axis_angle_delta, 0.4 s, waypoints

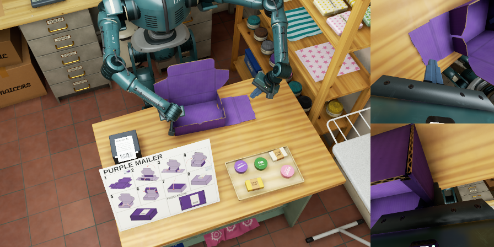R 440 -78 912, -54 5 -84, -8 -100 -1, 9. L 499 297 977, -21 -42 -88, -59 -67 45, 0. Base. Camera 1464 -265 2442, -52 13 -84, 29 96 -3

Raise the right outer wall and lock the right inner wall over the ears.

right position: -0.1 -0.4 -1.0; rotation: -0.15 0.97 -0.20 1.8; gripper: 0.7
left position: -0.2 1.2 -1.0; rotation: -0.17 0.25 0.95 16.7
base: 0.0 0.0 0.0
